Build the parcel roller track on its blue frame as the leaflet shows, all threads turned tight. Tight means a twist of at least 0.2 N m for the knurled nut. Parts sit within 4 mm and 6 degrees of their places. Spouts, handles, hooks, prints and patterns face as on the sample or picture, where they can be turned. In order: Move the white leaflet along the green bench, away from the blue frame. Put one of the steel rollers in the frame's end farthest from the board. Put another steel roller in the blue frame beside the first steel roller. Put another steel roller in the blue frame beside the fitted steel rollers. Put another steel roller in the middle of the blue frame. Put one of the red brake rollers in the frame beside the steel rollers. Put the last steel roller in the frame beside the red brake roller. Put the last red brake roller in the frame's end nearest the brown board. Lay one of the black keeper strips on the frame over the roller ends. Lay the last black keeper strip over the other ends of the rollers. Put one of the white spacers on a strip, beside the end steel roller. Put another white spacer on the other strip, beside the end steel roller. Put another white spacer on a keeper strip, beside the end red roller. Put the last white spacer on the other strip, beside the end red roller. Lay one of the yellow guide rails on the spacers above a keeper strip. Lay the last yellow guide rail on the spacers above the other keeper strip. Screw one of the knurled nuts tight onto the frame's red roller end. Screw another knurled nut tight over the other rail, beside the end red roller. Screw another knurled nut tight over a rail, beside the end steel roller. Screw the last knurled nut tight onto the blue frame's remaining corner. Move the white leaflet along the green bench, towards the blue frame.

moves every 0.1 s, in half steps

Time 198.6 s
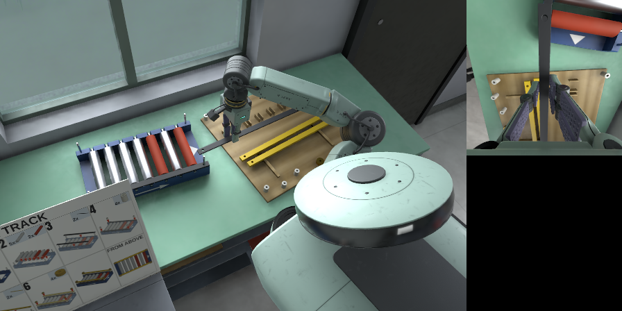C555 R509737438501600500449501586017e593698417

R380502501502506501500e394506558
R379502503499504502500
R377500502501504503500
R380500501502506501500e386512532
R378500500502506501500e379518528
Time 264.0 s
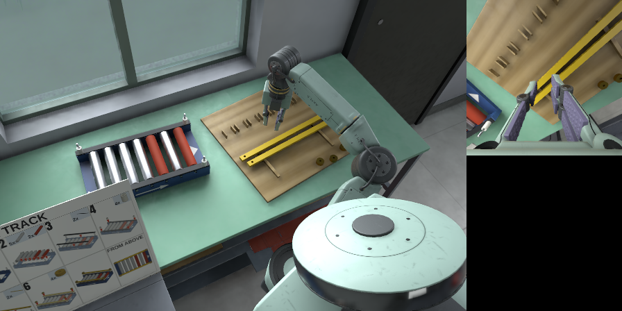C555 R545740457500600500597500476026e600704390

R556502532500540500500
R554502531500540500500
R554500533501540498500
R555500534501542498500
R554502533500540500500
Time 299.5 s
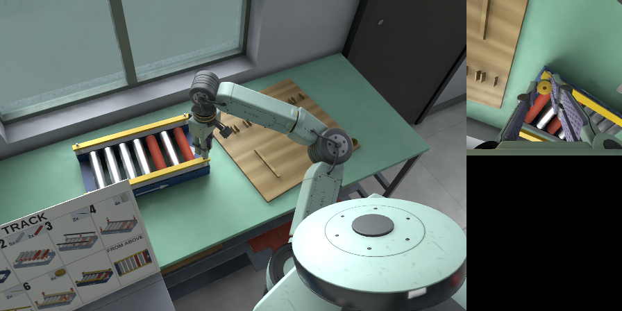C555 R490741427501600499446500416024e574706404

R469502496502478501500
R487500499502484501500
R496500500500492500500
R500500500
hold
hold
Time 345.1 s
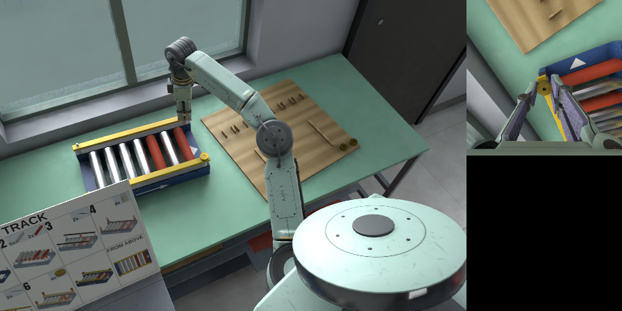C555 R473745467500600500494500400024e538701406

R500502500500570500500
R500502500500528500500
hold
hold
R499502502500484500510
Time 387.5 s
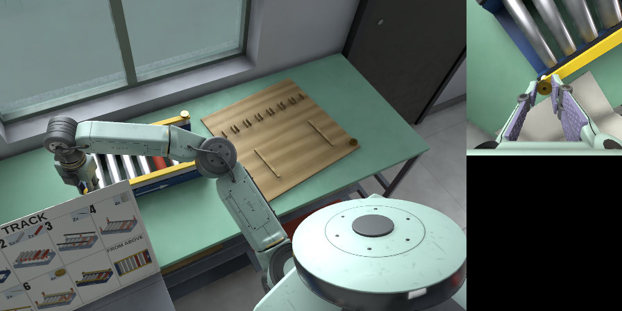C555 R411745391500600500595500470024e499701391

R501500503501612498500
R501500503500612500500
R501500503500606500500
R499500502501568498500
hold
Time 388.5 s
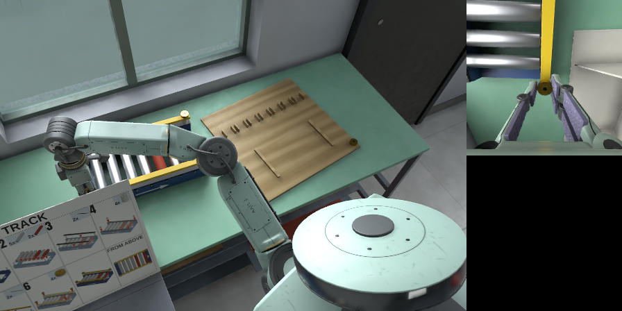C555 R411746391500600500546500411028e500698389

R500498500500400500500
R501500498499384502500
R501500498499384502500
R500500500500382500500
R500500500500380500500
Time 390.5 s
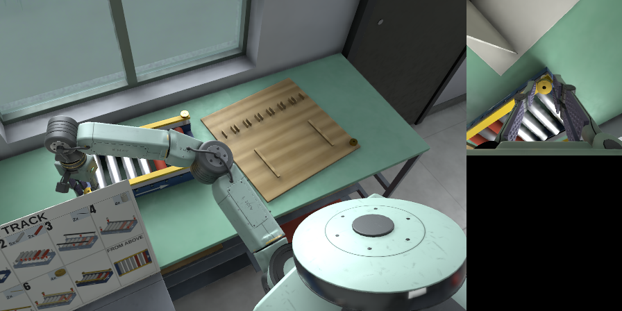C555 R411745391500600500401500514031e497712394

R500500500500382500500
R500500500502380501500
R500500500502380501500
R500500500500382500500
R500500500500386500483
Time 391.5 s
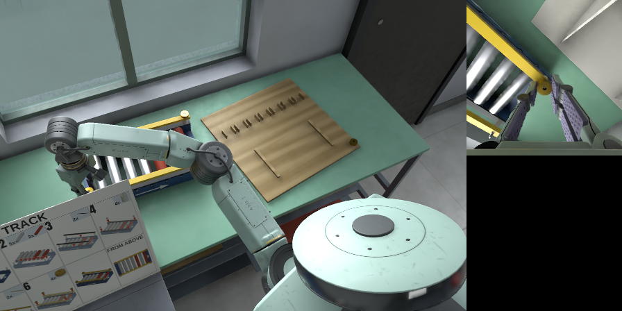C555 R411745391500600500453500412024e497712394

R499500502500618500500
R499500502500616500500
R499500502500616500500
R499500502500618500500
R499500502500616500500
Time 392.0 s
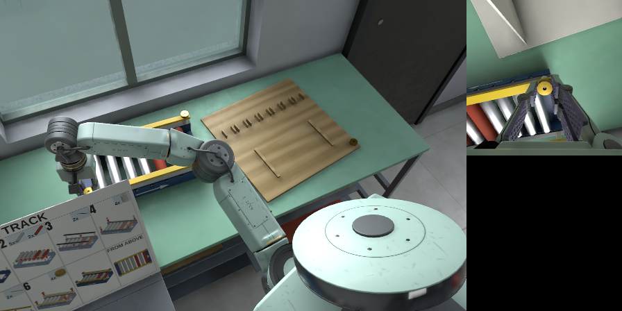C555 R411746390500600500400500494024e498710394

R498500504500618500500
R498500504501616498500
R498500504501618498500
R498500504500618500500
R498500504500618500500
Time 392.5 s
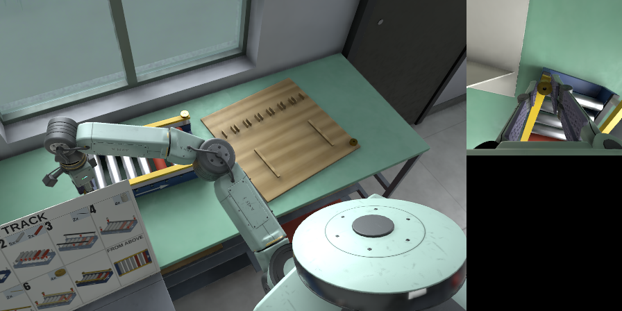C555 R411746390500600500442500581024e498707393

R498500504500620500500
R498500504501618498500
R500500504501618498500
R500500504500616500500
R500500504500616500500
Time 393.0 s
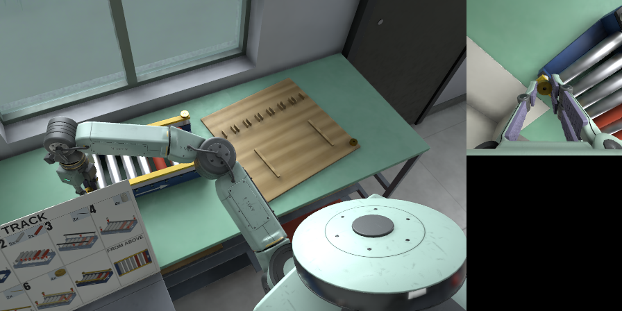C555 R411746390500600500539500592024e499703392

R500500504500618500500
R500500504501618498500
R500500504501616498500e501496498
R501500503501616498500
R501500503500618500500e500508504
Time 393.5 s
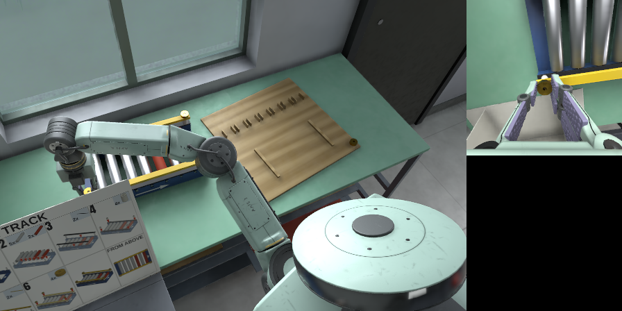C555 R410746390500600499599500514024e500701391

R501498503501618498500
R501498503501616498500e500502500
R501498503501616498500e501504503
R501498503500614500500
R501498503500610500500
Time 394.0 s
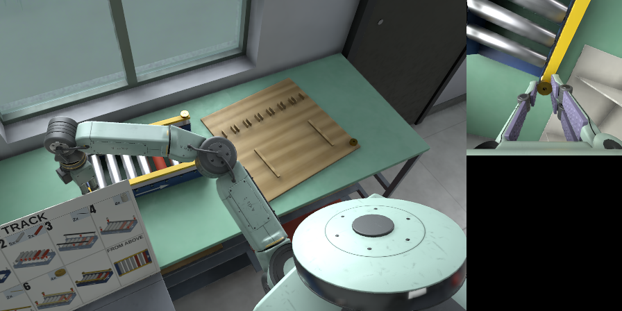C555 R411746391500600500564500423024e500702391

R501498503500572500500
hold
hold
hold
R499498502500484500510
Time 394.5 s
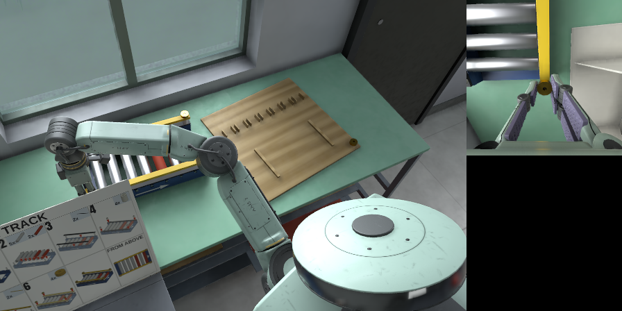C555 R411746391500600500536500407024e500700390

R499498502500464500507
R500498500500430500500
R501500498500402500500
R500502500500386500500
R500500500500382500500
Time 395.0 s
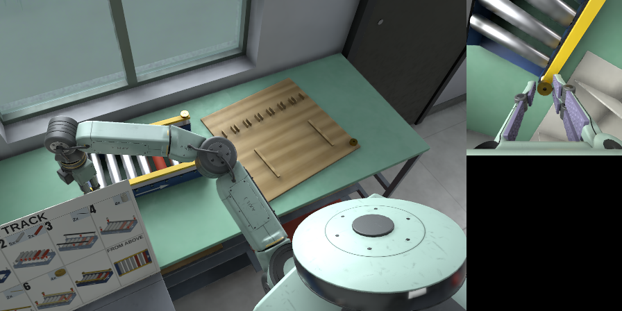C555 R411746391500600500585500448031e499703392

R500500500502380501500
R501500498502382501500
R500500500500382500500
R500500500500382500500
R500500500500380500500
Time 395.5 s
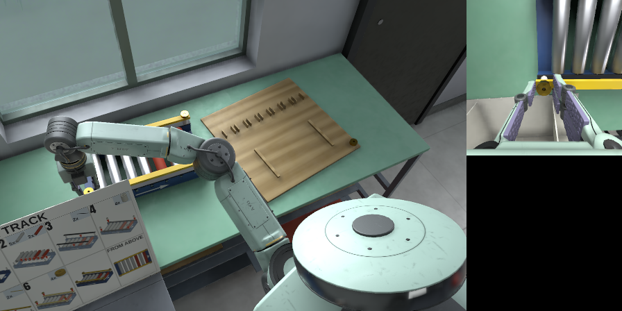C555 R411746391500600500588500548031e498707393

R500500500500382500500
R500500500500382500500
R500502500500382500500
R500500500500380500500
R500500500500382500500
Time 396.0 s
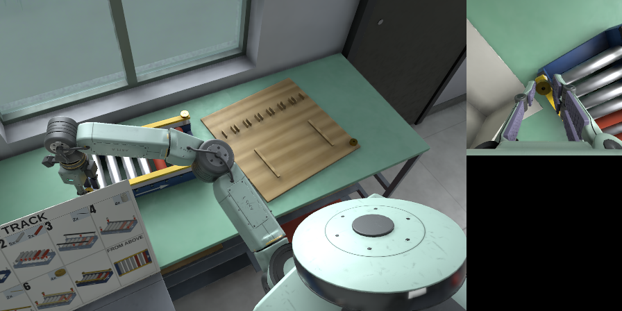C555 R411746391500600500503500600031e497710394

R500500500499380502500
R500500500499382502500
R500500500500384500500
R500500500500382500500
R500500500500380500500
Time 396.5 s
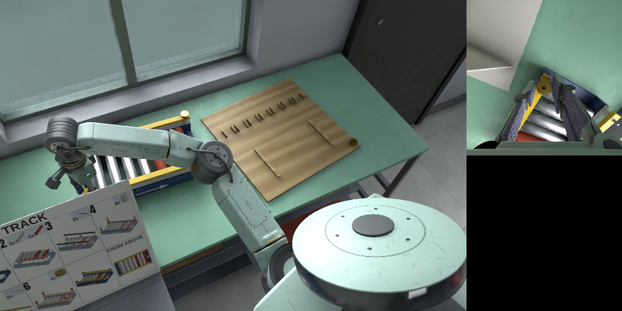C555 R411746391500600500415500552031e497712394

R500500500500382500500
R500500500502384501500
R500500500500380500500
R500500500500380500500e501494498
R500500500500382500500
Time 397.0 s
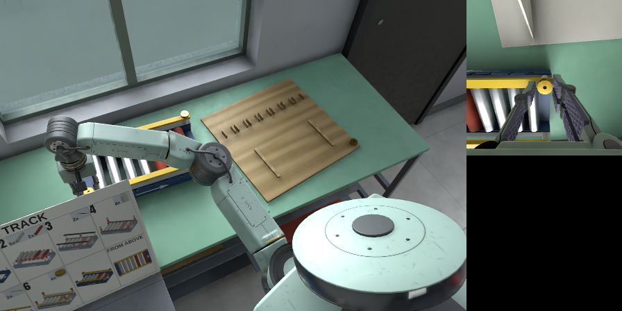C555 R411746391500600500412500452031e496713394

R500500500500384500500
R500500500500388500483
R500502500500410500500
R500502500500452500500
R500502500500518500500
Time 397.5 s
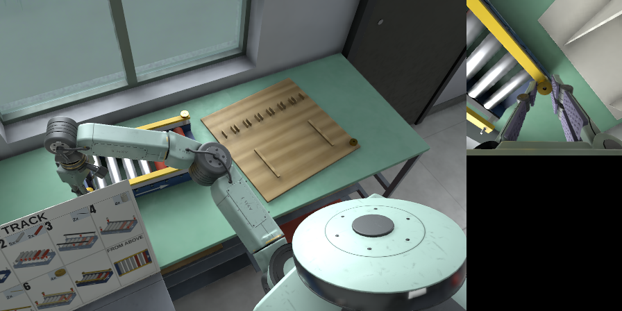C555 R411746391500600500474500403025e496714394

R499502502500578500500
R499502502500608500500
R499502502500616500500
R499502502500616500500
R499500502500618500500
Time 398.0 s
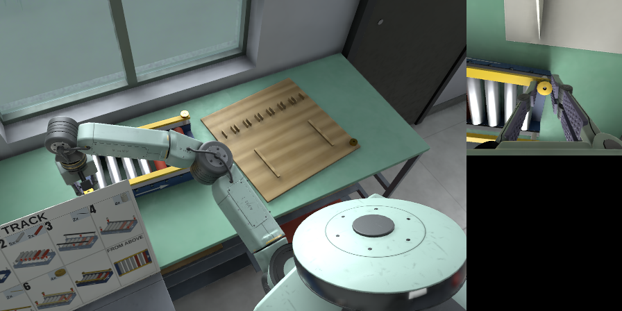C555 R411746391500600500411500455024e497712394

R499500502501618498500
R499500502501620498500
R499500502501618498500
R498500504500618500500
R498500504500616500500
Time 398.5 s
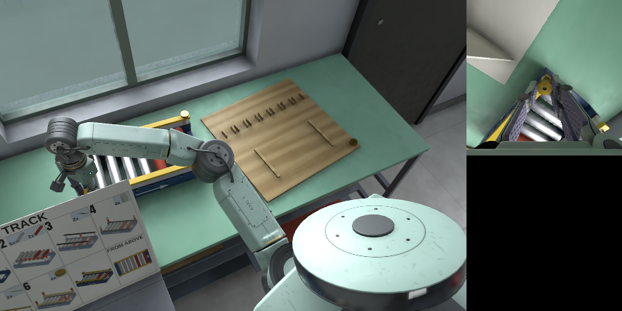C555 R411746390500600499415500553024e498710394

R498500504501616498500
R498500504501616498500
R498500504501616498500
R498500504502618501500
R500500504502616501500
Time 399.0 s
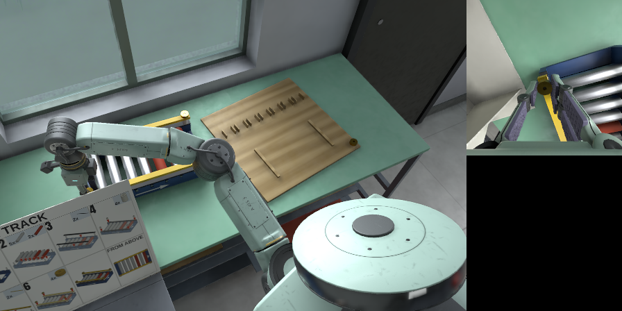C555 R411746390500600499491501600024e498707393

R500500504500616500500
R500500504500618500500
R500500504501616498500
R500500504501618498500
R500500504501618498500
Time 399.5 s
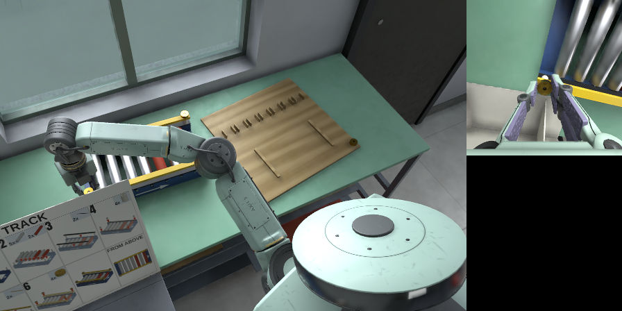C555 R410746390500600500585500552024e499703391

R500500504500618500500
R501500503500618500500e502498501
R501500503501616498500
R501500503501616498500e501498498
R501498503501616498500e500502500
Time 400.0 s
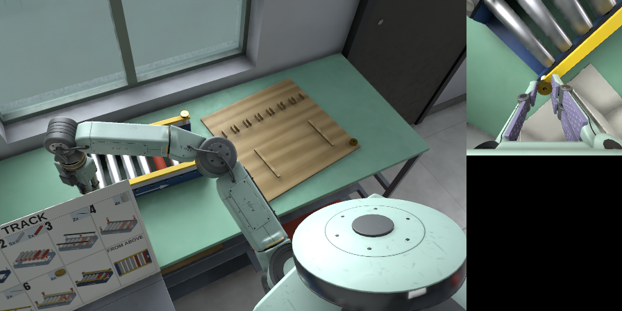C555 R410746390500600500589500455024e500701391

R501498503500618500500
R501498503500608500500
R501498503500570500500
R501498503500530500500
hold
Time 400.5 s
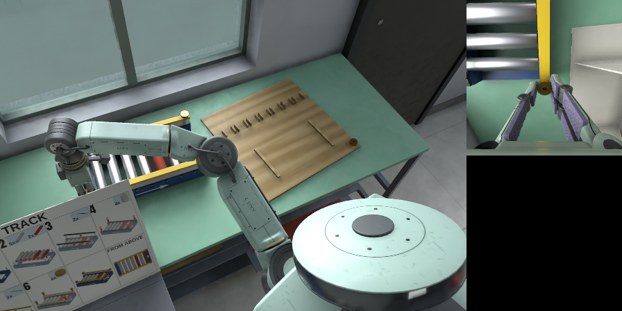C555 R411746391500600500536500407024e500700390

hold
R502498501500484500510
R502498501500462500507
R502498501500428500500
R498500499500400500500
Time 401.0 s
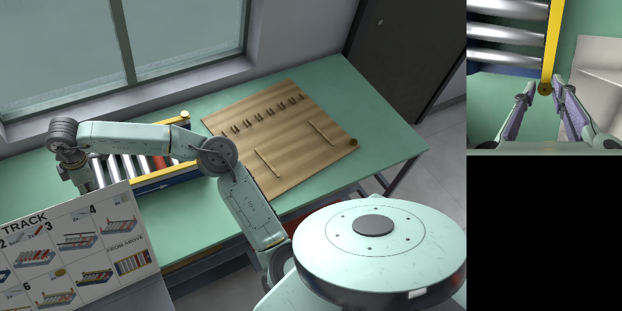C555 R411746391500600500551500414031e500701391

R498502499500386500500
R498500499500382500500
R500500500502380501500
R500500500500382500500
R500500500500382500500
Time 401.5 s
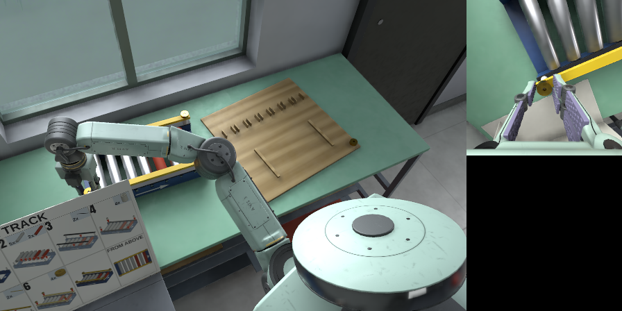C555 R411746391500600500600500508031e499705392

R500500500500380500500
R500500500500380500500
R500500500500380500500
R500500500499382502500
R500502500499382502500
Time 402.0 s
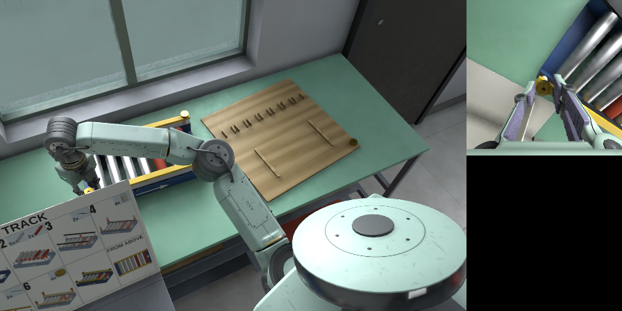C555 R411746391500600500543500590031e498709393

R502500501500382500500
R501500498500380500500
R500500500500382500500
R500500500500384500500
R500500500500382500500
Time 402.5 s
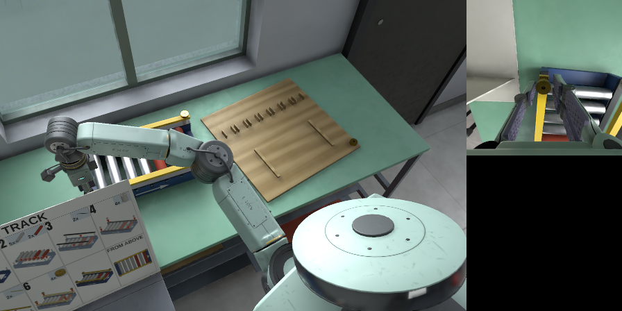C555 R411746391500600500444500583031e497711394

R500500500499382502500
R498500499499380502500
R500500500500380500500
R500500500502382501500
R500500500500382500500
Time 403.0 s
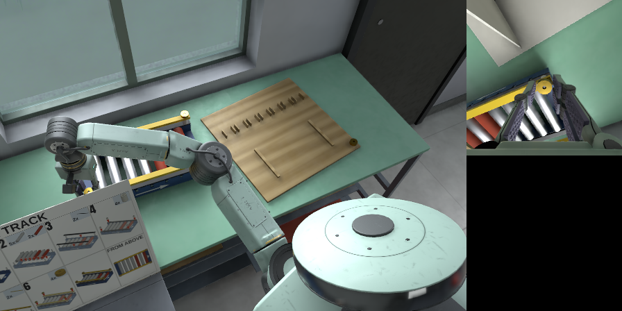C555 R411746391500600500400500492031e496714395

R500500500500384500500e501494498
R500500500500384500500
R500500500500380500500
R500500500499386502483
R500502500500414500500
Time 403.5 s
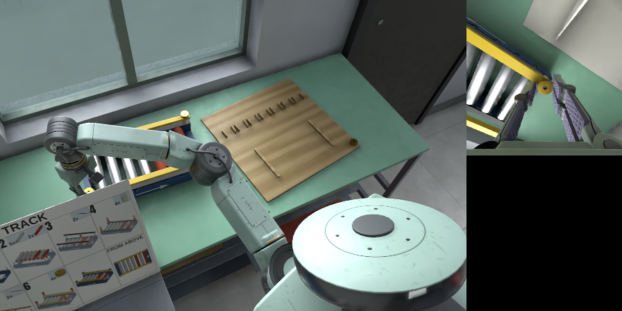C555 R411746391500600500455500411030e496714395

R500502500500450500500
R499502502500518500500
R499502502500578500500
R499502502500610500500
R499502502500616500500
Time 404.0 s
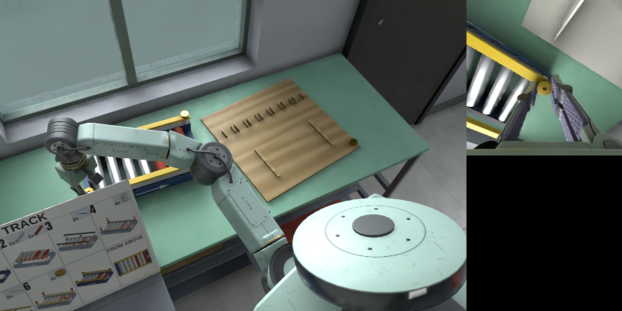C555 R411746391500600500444500417024e496714395

R499500502500620500500
R499500502501620498500
R499500502501618498500
R499500502501616498500
R499500502500618500500
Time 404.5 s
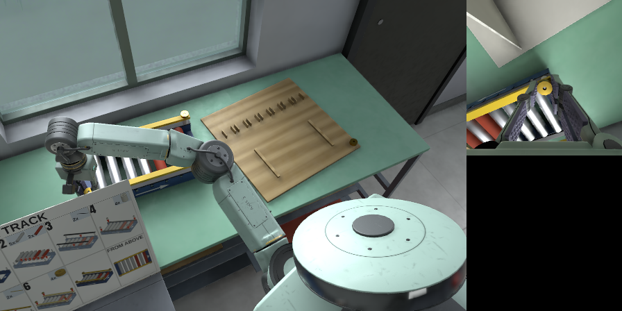C555 R411746390500600500400500504024e497711394

R499500502500620500500
R498500504500618500500
R498500504501616498500
R498500504501618498500
R498500504501620498500
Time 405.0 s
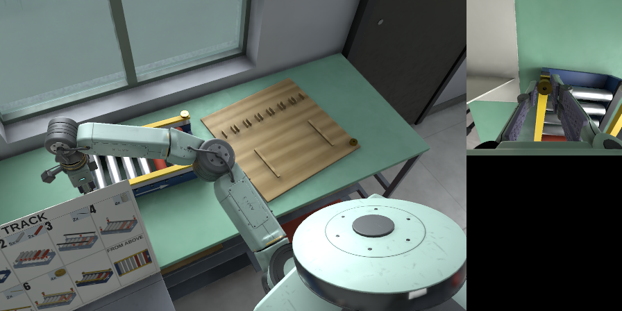C555 R411746390500600500460500592024e498708393

R498500504500618500500
R498500504500618500500
R500500504500620500500
R500500504500620500500
R500500504501618498500
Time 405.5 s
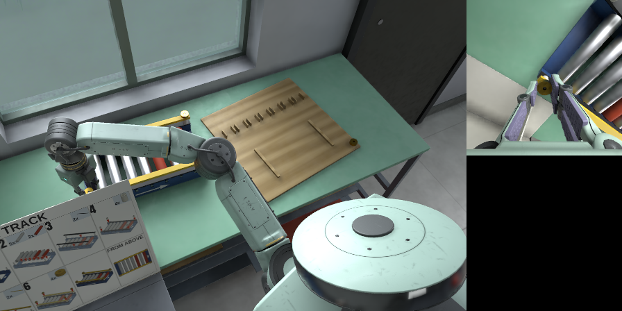C555 R411746390500600500557501582024e499705392

R500500504501618498500
R500500504501620498500
R500500504501618498500e502490494
R500500504501618498500e499498497
R501500503501618498500
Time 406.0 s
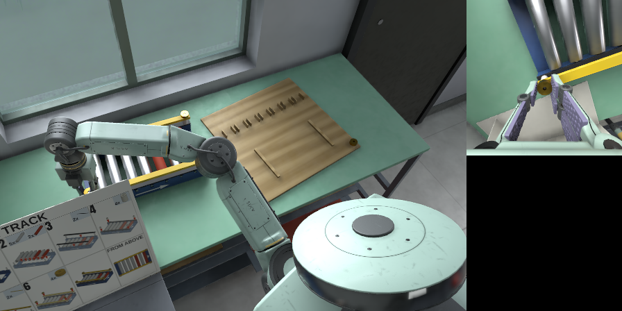C555 R410746390500600500600500494024e499702391

R501498503501618498500e503500499
R501498503501618498500e499506502
R501498503501616498500
R501498503500610500500
R501498503500570500500
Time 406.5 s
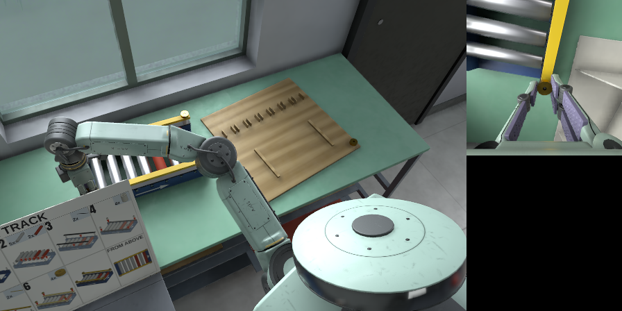C555 R410746391500600500555500417024e500701391

R501498503500528500500
hold
hold
R502498501500484500510
R502498501500464500507
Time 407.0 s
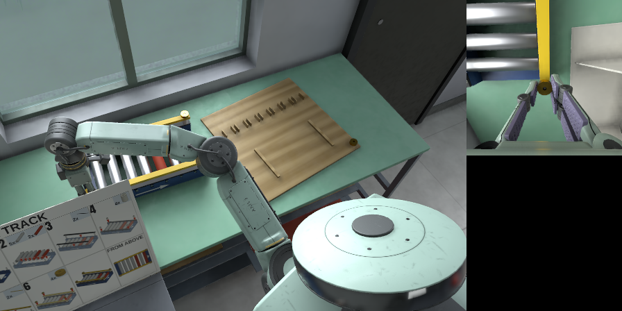C555 R411746391500600500539500408024e500701391

R502498501500430500500
R500500500500404500500
R497502501500392500500
R498500499500388500500
R500500500502386501500
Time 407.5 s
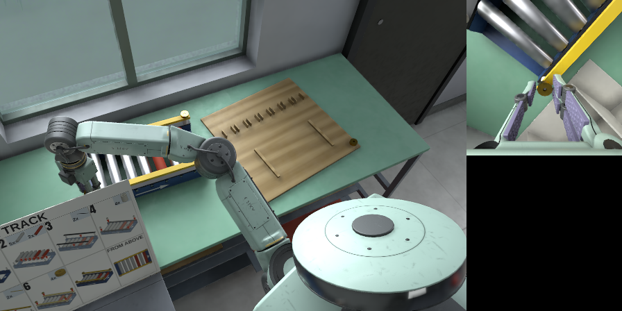C555 R411746391500600500593500463031e499704392

R501500498502386501500
R500500500500388500500
R500500500500386500500
R500500500500386500500
R500500500500388500500
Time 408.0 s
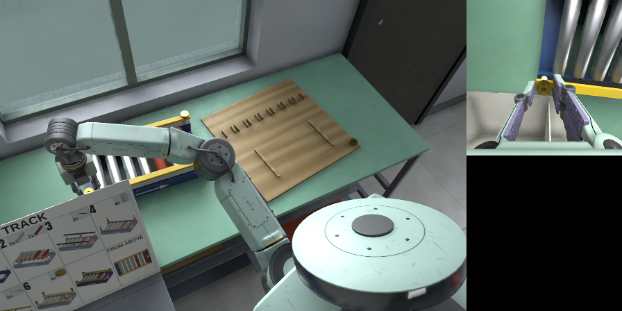C555 R411746391500600500581500559031e498707393

R500500500500388500500
R500502500500386500500
R500500500500388500500
R500500500500388500500
R500500500500386500500
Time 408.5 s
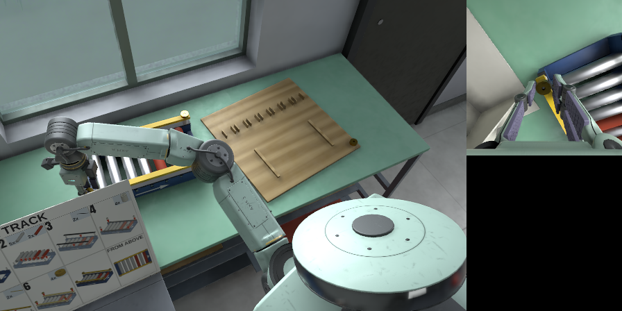C555 R411746391500600500505500600031e497710394

R500500500500388500500
R500500500500386500500
R500500500500388500500
R500500500500388500500
R500500500500386500500
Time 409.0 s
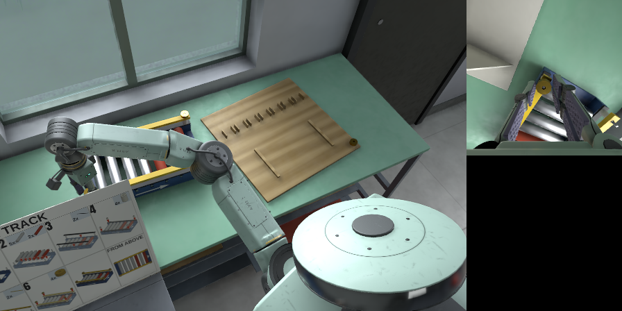C555 R411746391500600500414500551031e497712394

R500500500500386500500
R500500500500388500500
R500500500500388500500e500500500
R500500500500386500500e503492499
R500500500500388500500
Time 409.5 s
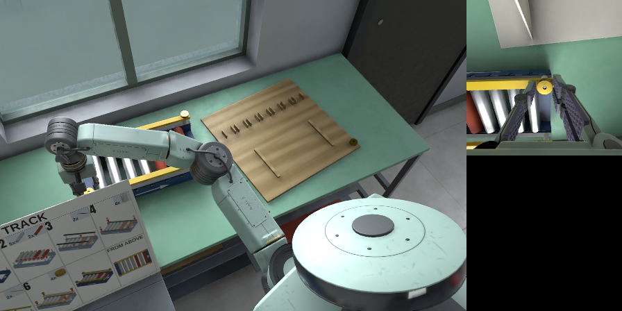C555 R411746391500600500411500455031e497713395

R500500500500392500483
R500500500500416500500
R500500500500452500500
R500500500500516500500
R499500502500572500500
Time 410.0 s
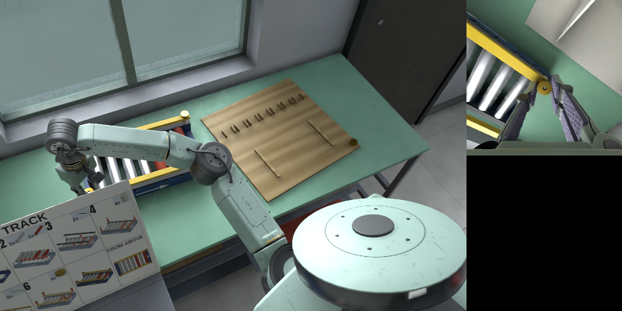C555 R411746391500600500446500416025e496714395

R499500502500604500500
R499500502500612500500
R499500502500612500500
R499500502500610500500
R499500502500610500500
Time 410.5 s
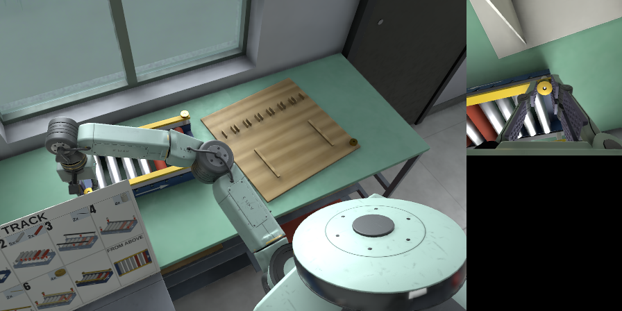C555 R411746391500600500400500494024e497712394

R499500502500610500500
R499500502501612498500
R499500502501610498500
R498500504500612500500
R498500504500610500500
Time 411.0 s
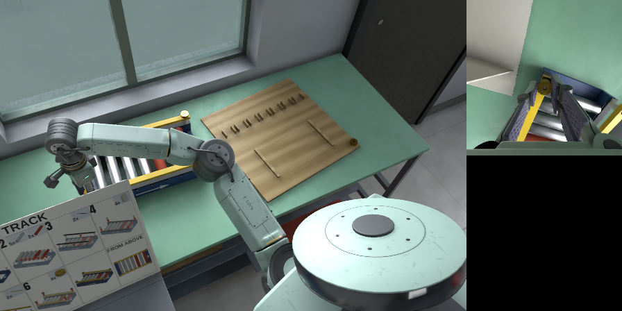C555 R411746390500600500437500578024e498709394

R498500504500612500500
R498498504500612500500
R498498504500612500500
R498498504501610498500
R500498504501610498500
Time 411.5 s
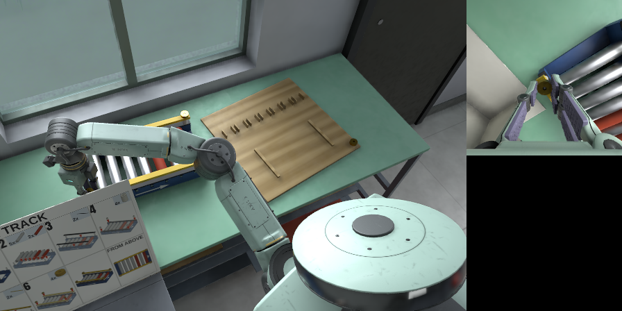C555 R411746390500600500519500598024e499706393

R500498504500614500500
R500498504500614500500
R502498501500612500500
R502498501501614498500
R502498501501612498500e500492494
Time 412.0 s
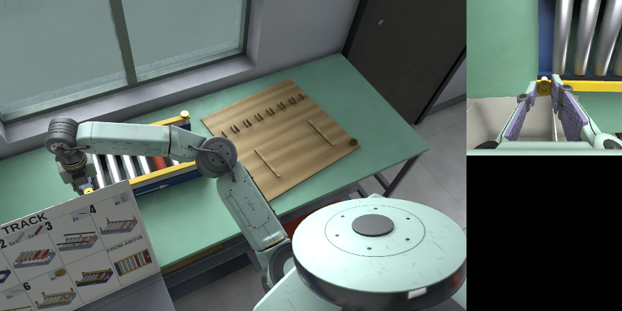C555 R411746391500600500595500532025e500702391

R502498501501614498500e499500497
R501498503500606500500
R502498501500568500500
R500498500500528500500
R500498500500508500500
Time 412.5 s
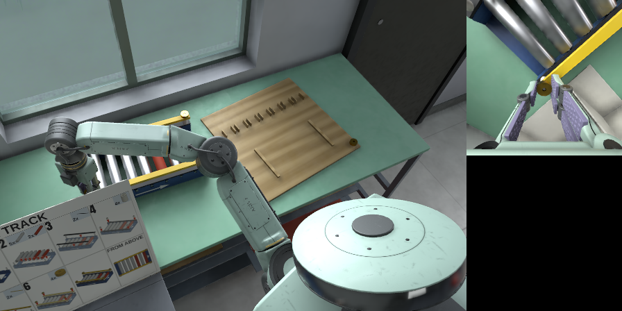C555 R411746391500600500593500464024e500701391

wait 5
R498496499
hold
hold
R500496500500548500500e497504501
R500496500500592500500e499504502
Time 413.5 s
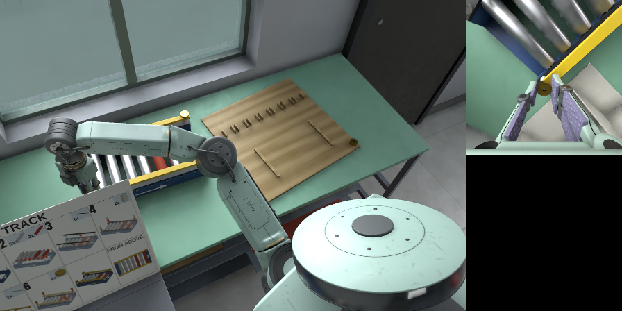C555 R411746391500600500589500455025e500702391

R500496500500618500500
R502496501500610500500
R500496500500574500500
R497496501500532500500
hold
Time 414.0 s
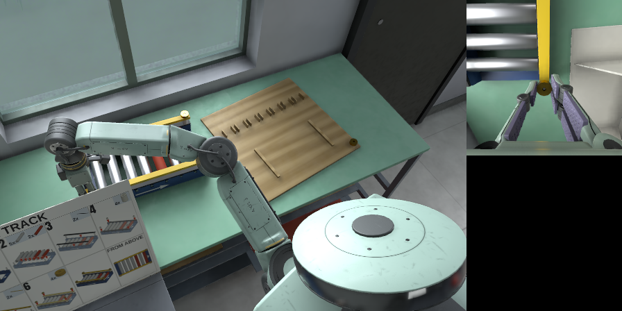C555 R411746391501600500537500407025e500700390

hold
R497496501499504502511
R497496501499508502500
R497494501
R500492500500496500500
